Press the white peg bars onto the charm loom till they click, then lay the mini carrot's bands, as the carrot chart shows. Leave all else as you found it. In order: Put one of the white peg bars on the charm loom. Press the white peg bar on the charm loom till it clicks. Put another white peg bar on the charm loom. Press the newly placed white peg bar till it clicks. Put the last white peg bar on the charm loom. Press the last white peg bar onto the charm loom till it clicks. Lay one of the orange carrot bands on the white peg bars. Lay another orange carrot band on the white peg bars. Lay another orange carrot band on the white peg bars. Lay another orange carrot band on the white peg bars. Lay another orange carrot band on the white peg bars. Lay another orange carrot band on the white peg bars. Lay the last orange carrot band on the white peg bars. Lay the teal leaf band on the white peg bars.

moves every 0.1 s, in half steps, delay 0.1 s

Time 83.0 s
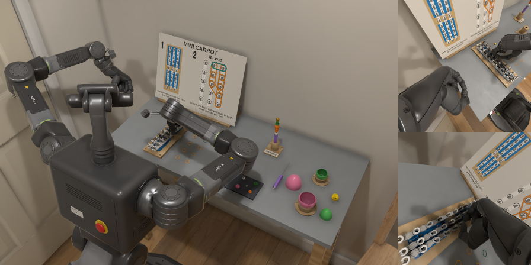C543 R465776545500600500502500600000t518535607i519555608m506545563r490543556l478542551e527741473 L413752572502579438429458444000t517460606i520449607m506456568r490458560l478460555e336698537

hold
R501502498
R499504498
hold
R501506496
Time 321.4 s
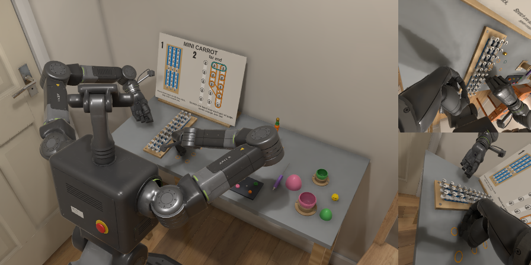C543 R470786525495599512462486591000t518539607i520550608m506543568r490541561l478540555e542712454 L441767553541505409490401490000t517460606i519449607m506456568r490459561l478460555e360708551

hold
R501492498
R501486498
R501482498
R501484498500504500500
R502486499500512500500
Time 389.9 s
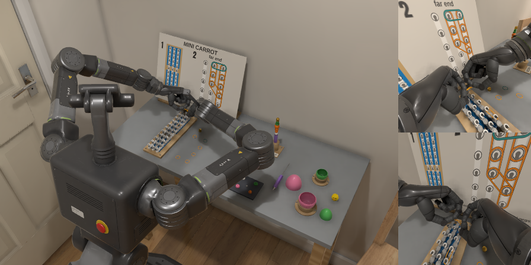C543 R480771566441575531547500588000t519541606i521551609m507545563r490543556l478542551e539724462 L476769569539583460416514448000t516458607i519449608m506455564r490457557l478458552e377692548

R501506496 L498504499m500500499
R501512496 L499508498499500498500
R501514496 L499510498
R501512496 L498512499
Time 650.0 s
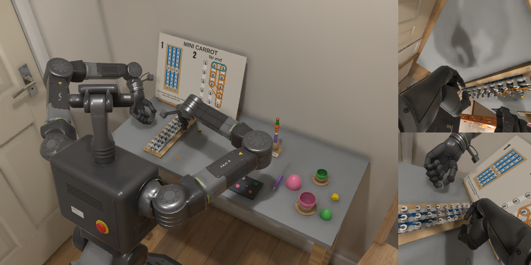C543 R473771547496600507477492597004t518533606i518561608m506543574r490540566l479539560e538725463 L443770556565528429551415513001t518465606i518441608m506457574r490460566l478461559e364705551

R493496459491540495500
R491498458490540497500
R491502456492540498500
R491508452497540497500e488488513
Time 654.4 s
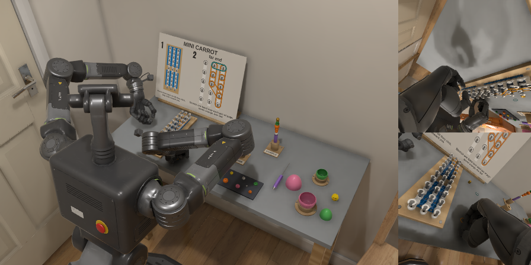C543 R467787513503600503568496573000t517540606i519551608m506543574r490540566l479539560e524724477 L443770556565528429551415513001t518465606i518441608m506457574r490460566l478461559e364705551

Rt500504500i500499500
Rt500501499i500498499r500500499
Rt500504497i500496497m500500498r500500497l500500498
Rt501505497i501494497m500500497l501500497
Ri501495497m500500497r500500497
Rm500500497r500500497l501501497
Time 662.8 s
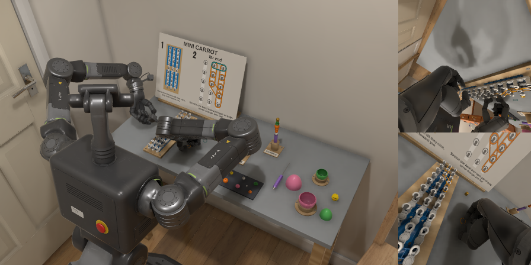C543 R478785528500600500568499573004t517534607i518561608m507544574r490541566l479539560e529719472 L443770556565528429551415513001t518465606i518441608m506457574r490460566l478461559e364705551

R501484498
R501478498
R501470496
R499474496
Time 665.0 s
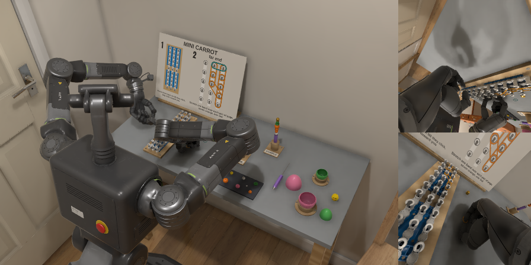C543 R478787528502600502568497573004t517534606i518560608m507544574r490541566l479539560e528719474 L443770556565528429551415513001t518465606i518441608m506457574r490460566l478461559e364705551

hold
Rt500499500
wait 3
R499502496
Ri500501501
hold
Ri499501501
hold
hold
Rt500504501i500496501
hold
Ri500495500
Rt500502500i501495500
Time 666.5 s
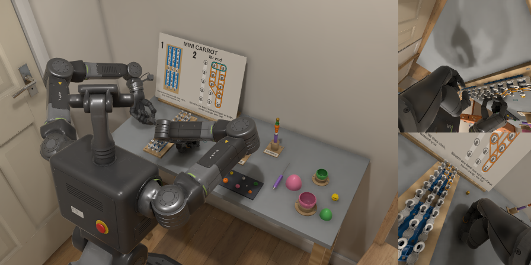C543 R478787528502600503568497573001t517536607i518559608m507544574r490541566l479539560e528719474 L443770556565528429551415513001t518465606i518441608m506457574r490460566l478461559e364705551

Ri501495500
Rt500501500i501495500
Rt500502500i500495500
Rt500503500i500495500
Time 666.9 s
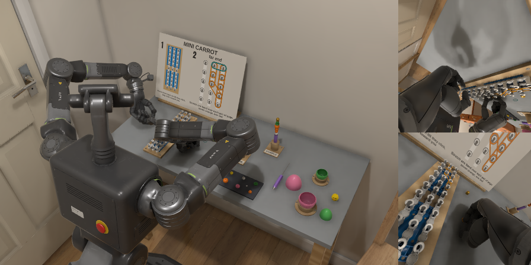C543 R478787528502600503569497573000t517538606i519555608m507544574r490541566l479539560e528719474 L443770556565528429551415513001t518465606i518441608m506457574r490460566l478461559e364705551

Rt500504500i500495499
R499502496t500504500i501495499
Rt500504500i500499500
Rt500505500
Rt500501499i500498499
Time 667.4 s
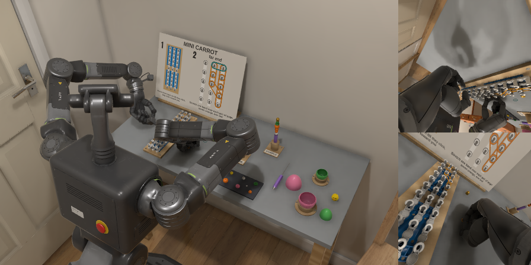C543 R478786528502600503568497573000t517541607i519553609m507544574r490541566l479539560e528719474 L443770556565528429551415513001t518465606i518441608m506457574r490460566l478461559e364705551

Rt501503497i501495497m500500498r500500498l500500499
Rt501504496i502493496m500500497r500500497l501500497
Rm500500497
Ri501494497m500500497r500500497
Rm500500497r500500497l501500497
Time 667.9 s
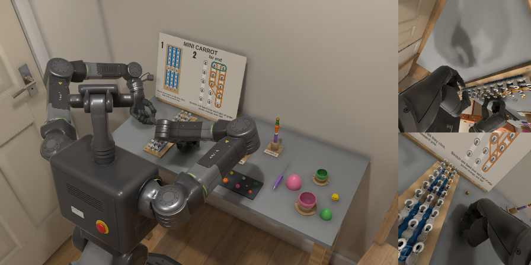C543 R478787528502600502568497573000t519541606i521552608m507544572r490540563l479539557e528719473 L443770556565528429551415513001t518465606i518441608m506457574r490460566l478461559e364705551

Rm500500497
Rm500500497r500500497
Rm500500497r499500497l500500498
Rm500500497l500500498
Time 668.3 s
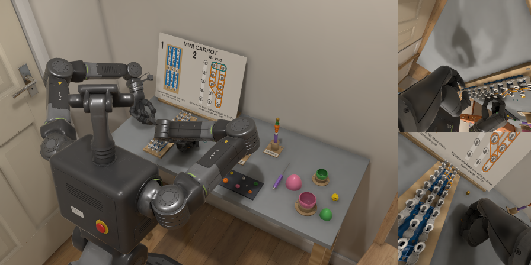C543 R477787528502600502568497573000t518541606i520552607m507544568r491540560l480539554e528719474 L443770556565528429551415513001t518465606i518441608m506457574r490460566l478461559e364705551

Rm500500497r500501497l500501498
Rm500500497r500501498
Rm500501498l500501499
Rm500501498r499501499l500501499
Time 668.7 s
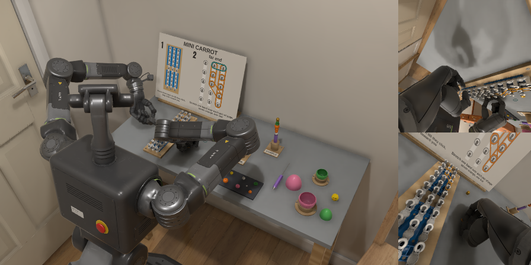C543 R477787528502600502568497573000t518541606i520552607m507544564r490541557l479540552e528719474 L443770556565528429551415513001t518465606i518441608m506457574r490460566l478461559e364705551

hold
Rt500505498i500495498r500502499l500501499
R501496496t500504498i500496498m500500501r500501500l500501500
R501490496m500499502r500501501l500500501
R501484496t500503498i501497498m500499503r500500502l501499502
R501476498t500503499m500499503r500499503l501499502
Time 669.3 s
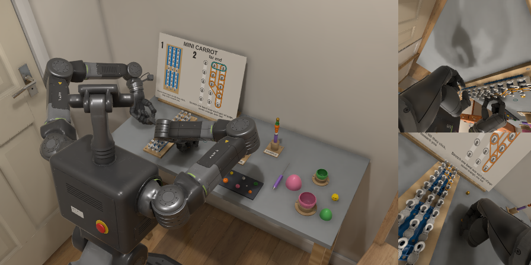C543 R477786528502600502568497573000t518541607i519552608m507545563r490542557l478542551e528719473 L443770556565528429551415513001t518465606i518441608m506457574r490460566l478461559e364705551

R501464498i500497499m500500503l501499502
R501454498t500503499i500497499m500500503r500499502l500500502
R501450498r500500502e500470494
R501454498m500500502l500500502e500470494
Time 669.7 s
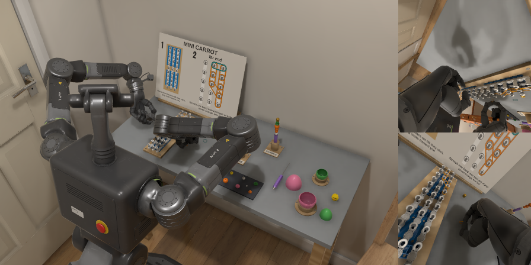C543 R478780528502600502568497573000t517540607i519552608m507544567r490541560l479540554e528716473 L443770556565528429551415513001t518465606i518441608m506457574r490460566l478461559e364705551

R501470498r500500501
Rt500502498
Rm500500501r500499501
hold
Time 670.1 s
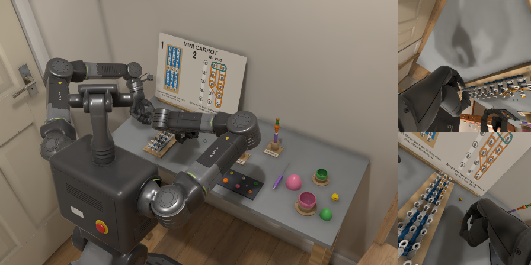C543 R477774528502600502568497573000t517540607i519552608m507544569r490541561l478540556e528712472 L443770556565528429551415513001t518465606i518441608m506457574r490460566l478461559e364705551

hold
hold
R503490518
R507484543498500501500
R511480574497500503500
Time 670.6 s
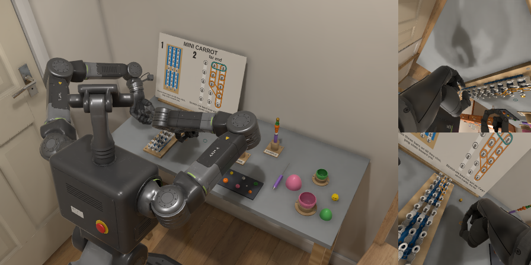C543 R478773530502600502568497573000t518540607i519551608m507544569r490541562l478540556e528712472 L443770556565528429551415513001t518465606i518441608m506457574r490460566l478461559e364705551

R512484592497500503500
R512490605e462506533
R513496610t500503499e452508539
R513498601502500501500e450512538
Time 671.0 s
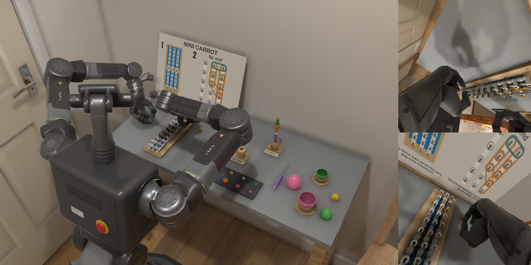C543 R480771549500600499568500573000t518540607i519551608m507544569r490541562l478540556e523713477 L443770556565528429551415513001t518465606i518441608m506457574r490460566l478461559e364705551

R511498586e454514533
R510500563
R508504546
R504506537e477524516
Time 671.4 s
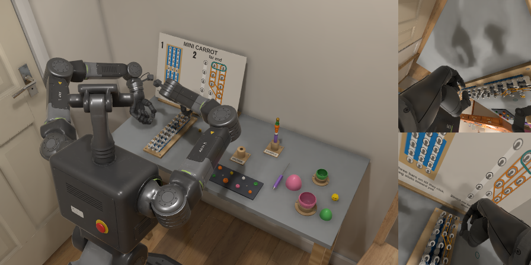C543 R482771565500600499568501573000t518540607i519551608m507544569r490541562l478540556e514715483 L443770556565528429551415513001t518465606i518441608m506457574r490460566l478461559e364705551

R504506530e479532515
R502504517e487526509
hold
hold
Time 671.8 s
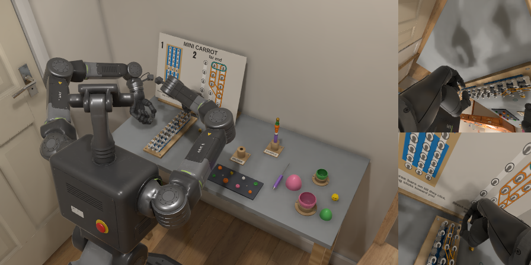C543 R482773571500600500568500573000t518540607i519551608m507544569r490541562l478540556e510719486 L443770556565528429551415513001t518465606i518441608m506457574r490460566l478461559e364705551

hold
hold
R501504498
R499510498e498518501
R499512496e499526502
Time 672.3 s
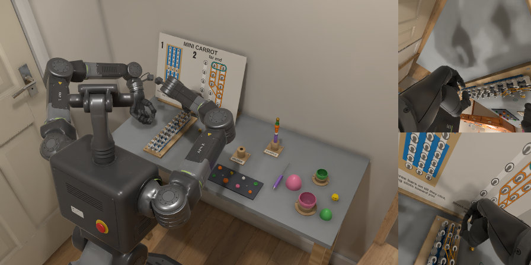C543 R482773571500600500568500573000t518540607i519551608m507544569r490541562l478540556e510720486 L443770556565528429551415513001t518465606i518441608m506457574r490460566l478461559e364705551

R499510496e499526502
R498508493
R494504492
R493500490
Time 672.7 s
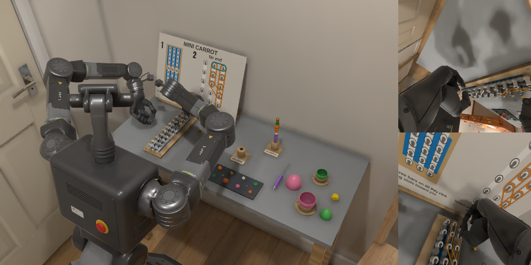C543 R482776570500600500568500573000t518540607i519551608m507544569r490541562l478540556e510724486 L443770556565528429551415513001t518465606i518441608m506457574r490460566l478461559e364705551

R493498488
R493498488
R495498488
R494498490
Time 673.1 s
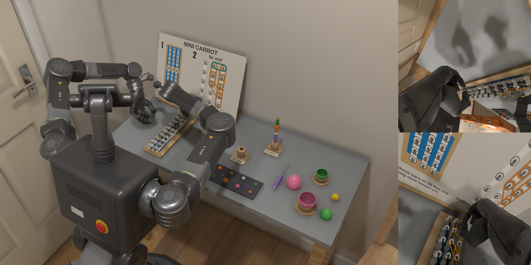C543 R481776569500600500568500573000t518540607i519551608m507544569r490541562l478540556e511724486 L443770556565528429551415513001t518465606i518441608m506457574r490460566l478461559e364705551

R494496490
R493496490500498500500
R495496488
R495498488500496500500
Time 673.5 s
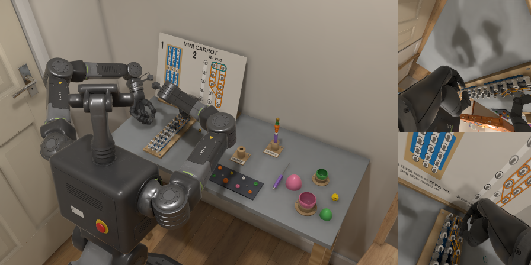C543 R479776567500600500568500573000t518540607i519551608m507544569r490541562l478540556e511724485 L443770556565528429551415513001t518465606i518441608m506457574r490460566l478461559e364705551

R497498489
R495498488500496500500
R495496488
R496496491500498500500
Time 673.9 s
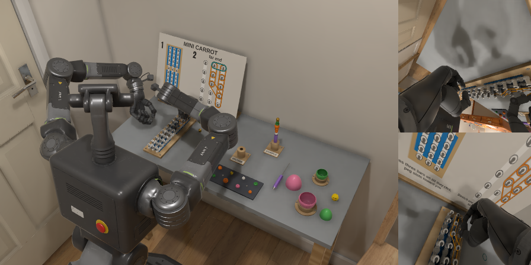C543 R478776566500600500567500575000t517540607i519552609m507544569r490541562l478540556e513724485 L443770556565528429551415513001t518465606i518441608m506457574r490460566l478461559e364705551

hold
hold
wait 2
R497496495505492497500t501505497i501495497
R496494493508484494500i501494496m500500498r500501498l500500498
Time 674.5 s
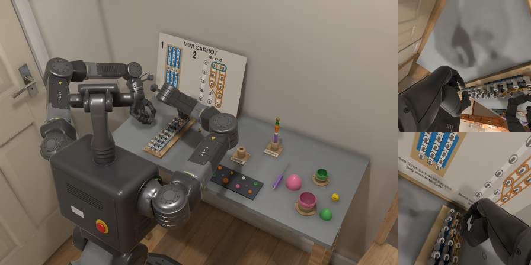C543 R478776565500600500566500575000t517540607i519552609m507544569r490541562l478540556e513724484 L443770556565528429551415513001t518465606i518441608m506457574r490460566l478461559e363705551

R494494490510476494500m500500497r500500497
R493496490507470496500l501501498
R493498490507464496500m500500497r500501497l501501498
R494496490505460497500m500500497l501501498e531496479
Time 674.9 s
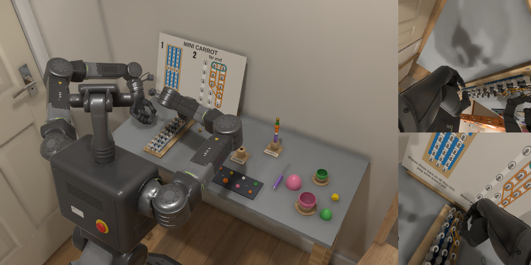C543 R477776564503600505554494584000t518541607i519552608m507544567r490541559l478540554e517724482 L443770556565528429551415513001t518465606i518441608m506457574r490460566l478461559e363705551

R496496493502458499500r500501498
R495496495500458500500m500501498r499501498l500501498
R495496495499458502500
R495496495501456502500
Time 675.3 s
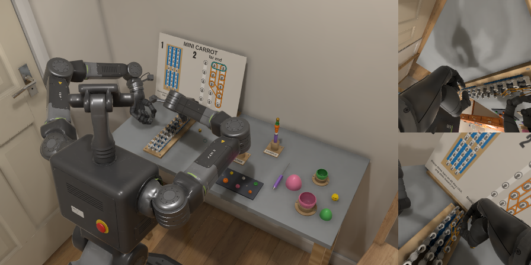C543 R477776564503600508530491595000t518541607i519552608m507544564r490542557l479542552e523724478 L443770556565528429551415513001t518465606i518441608m506457574r490460566l478461559e363705551

R497496495502456501500r500501499
R497496497502458501500
R495496496500458500500e514500487
R495496496499458502500t500505497
